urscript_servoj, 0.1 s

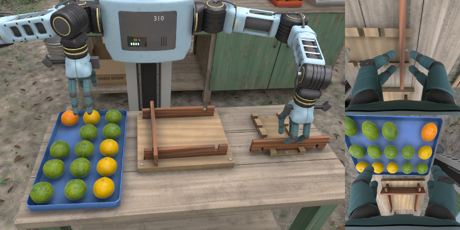R joints 97 57 -75 122 -76 105 67, 383 -190 204, 0 0 -100, -100 0 0, 112, tips 19 -66 131, 19 66 131, -19 66 131, -19 -66 131. L joints 85 78 -86 95 -91 89 18, 455 436 76, 0 0 -100, 100 1 0, 27, tips 19 22 131, 19 -21 131, -19 -22 131, -19 22 131. Torso joints 643. Base. Camera 1055 -17 692, -76 9 -65, 10 99 3
servoj([1.6864, 0.9883, -1.3131, 2.1234, -1.3283, 1.8326, 1.1717]) # right
rq_move(0) # right
set_thumb([0.019, -0.066, 0.131]) # right
set_index([0.019, 0.066, 0.131]) # right
set_middle([-0.019, 0.066, 0.131]) # right
set_ring([-0.019, -0.066, 0.131]) # right
servoj([1.4756, 1.3613, -1.5034, 1.6620, -1.5937, 1.5464, 0.3107]) # left
rq_move(193) # left
set_thumb([0.019, 0.022, 0.131]) # left
set_index([0.019, -0.021, 0.131]) # left
set_middle([-0.019, -0.022, 0.131]) # left
set_ring([-0.019, 0.022, 0.131]) # left
set_torso([0.643])
set_base([0.000, 0.000, 0.0000])

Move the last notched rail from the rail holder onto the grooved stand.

servoj([1.4355, 1.3607, -1.5226, 1.6597, -1.6070, 1.4883, 0.3102]) # left
rq_move(214) # left
set_thumb([0.019, 0.017, 0.131]) # left
set_index([0.019, -0.015, 0.131]) # left
set_middle([-0.019, -0.017, 0.131]) # left
set_ring([-0.019, 0.017, 0.131]) # left
